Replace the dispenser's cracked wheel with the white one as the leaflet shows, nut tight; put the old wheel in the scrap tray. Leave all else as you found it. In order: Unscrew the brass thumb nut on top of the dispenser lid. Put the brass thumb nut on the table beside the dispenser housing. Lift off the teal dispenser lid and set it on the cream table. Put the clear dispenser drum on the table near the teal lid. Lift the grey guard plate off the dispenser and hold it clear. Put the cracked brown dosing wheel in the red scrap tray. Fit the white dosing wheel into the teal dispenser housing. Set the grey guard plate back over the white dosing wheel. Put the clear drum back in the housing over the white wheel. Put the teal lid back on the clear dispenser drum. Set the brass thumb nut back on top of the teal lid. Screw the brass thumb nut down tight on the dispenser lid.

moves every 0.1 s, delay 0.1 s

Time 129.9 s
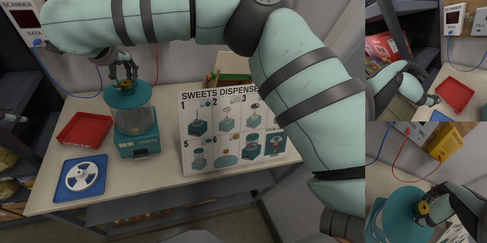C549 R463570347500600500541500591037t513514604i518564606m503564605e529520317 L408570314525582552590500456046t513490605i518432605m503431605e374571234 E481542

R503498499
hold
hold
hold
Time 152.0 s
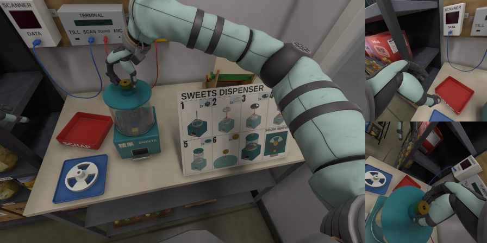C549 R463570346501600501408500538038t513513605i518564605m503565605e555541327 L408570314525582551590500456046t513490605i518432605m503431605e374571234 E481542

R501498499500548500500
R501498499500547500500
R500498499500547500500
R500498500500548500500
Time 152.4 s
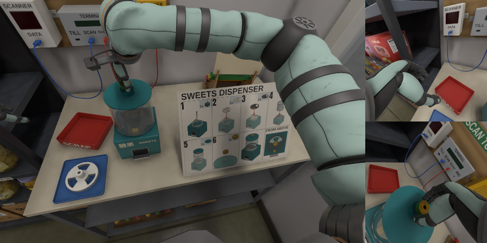C549 R463570347500600500456500590038t513514604i518564605m503565605e548530325 L408571315525582551590500456046t513490605i518432605m503431605e374571234 E481542

R501498500500548499500
R501498499500544499500
R501498499500527500500
R501498499500510500500
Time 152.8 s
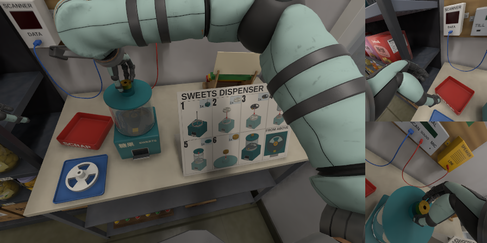C549 R463570347500600500524500597038t513514604i518564605m503565605e532518318 L408571315525582551590500456046t513490605i518432605m503431605e374571234 E481542

hold
R503498499
R502498499500499500500t500503500i500498500m500498500
R501498499500498500500t500508500i500492500m500492500
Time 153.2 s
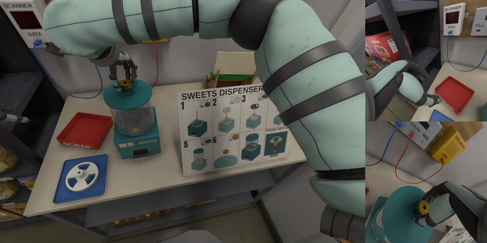C549 R463570347500600500532500595038t513514604i518564605m503565605e530517316 L408571315525582551590500456046t513490605i518432605m503431605e374571234 E481542

R501499499500497500500t500512500i500488500m500488500
R501499499500497500500t499506500i500494500m500494500
R501499499500497500500t500504499i500499499m500500499
R501499498500497500500t500509497i499496498m501499498
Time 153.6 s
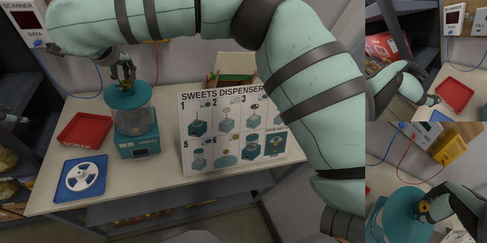C549 R463570347500600500529500596025t513520605i518557606m503558606e530518317 L408571315525582551590500456046t513490605i518432605m503431605e374571234 E481542

R502499498500495500500t501515495i499492497m501497498
R502498499500487500500
R502498499500476500500i500490498m500494499
R502498499500465501500
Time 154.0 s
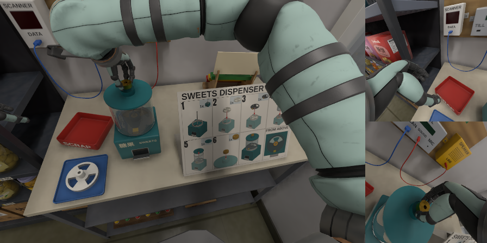C549 R463570347501600500518500598023t514523604i518558605m504559605e533519318 L408571315525582552590500456046t513490605i518432605m503431605e374571234 E481542

R502498499500458501500
R502498499500455500500
R501498499500454500500
R501498499500453500500
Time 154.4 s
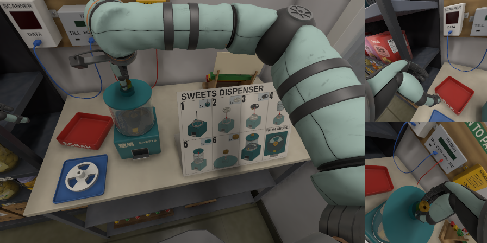C549 R462570347501600500459500591023t514522604i518557605m503558605e547529324 L408571315525582551590500456046t513490605i518432605m503431605e374571234 E481542

R502498499499453501500t499515496
R502498499499454501500
R501498500500454500500
R501498500500453500500
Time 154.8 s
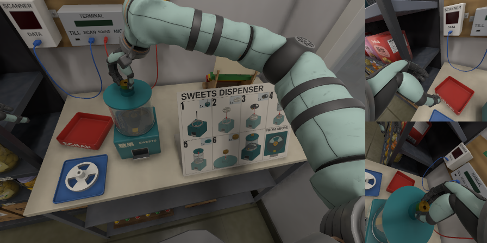C549 R463570346500600501406500535023t514522604i518556605m503558605e555543327 L408571315525582551590500456046t513490605i518432605m503431605e374571234 E481542

R501498500499453500500
R501498500499454500500
R500498500499453500500
R500498500499453500500
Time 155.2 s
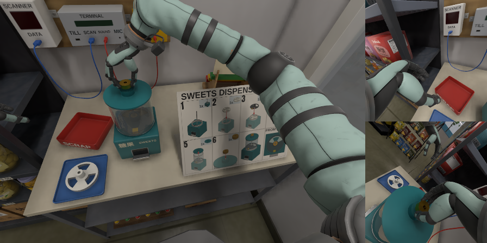C549 R463570347500600501403500474023t515522604i518557605m503557605e548548327 L408571315525582552590500456046t513490605i518432605m503431605e374571234 E481542

R500498499500456500500
R499498499500473500500
R499498499500490500500t497514496
R500498498
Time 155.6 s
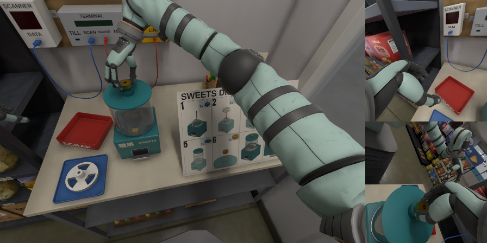C549 R463570347499600500434500425023t516522604i519557605m503557605e532545324 L408571315525582551590500456046t513490605i518432605m503431605e374571234 E481542

hold
hold
R501499499500500500500
Rt496514496
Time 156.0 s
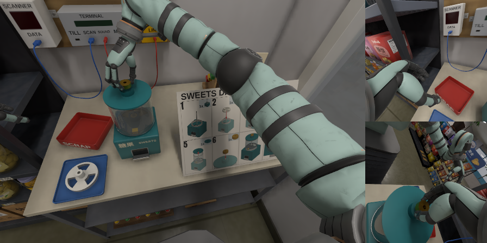C549 R463570347499600500435500424023t515522604i518557605m503557605e531545323 L408571315525582551590500456046t513490605i518432605m503431605e374571234 E481542

hold
hold
R499498499500502499500t497512497i499492498
R499498499500503499500t499505499i500497499m500498499
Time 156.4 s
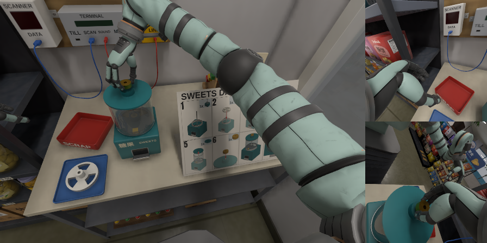C549 R464570347499600500435499424023t514522604i519557605m503558605e532545324 L408571315525582552590500456046t513490605i518432605m503431605e374571234 E481542

R499498498500503499500t501500500i500501500m500501500
R499498499500505499500t500499500
R499498499499513500500t500499500i500502500m500502500
R500499498499523500500t499498500i500502500m500503500
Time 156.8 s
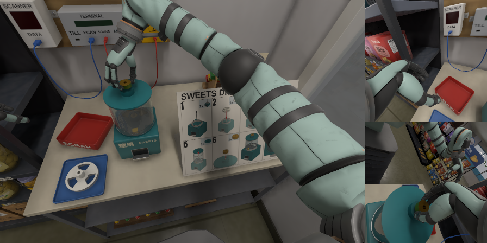C549 R463570347500600501431500427026t515520604i519558605m503559605e533545324 L408571315525582551590500456046t513490605i518432605m503431605e374571234 E481542

R501499498500534500500t499496500i500505500m500505500
R502498498500543500500t499495500i499505500m500505500
R502498498500546500500t498495500
R501499498500547501500t499498500
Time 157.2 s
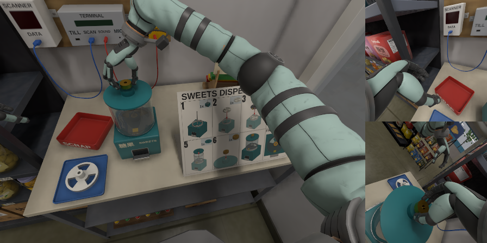C549 R463570347501600501405501469034t514516604i519563605m503563605e547547326 L408571314525582551590500456046t513490605i518432605m503431605e374571233 E481542

R500498498500547501500
R500498499499546501500
R500498499500546501500
R500498499500547500500
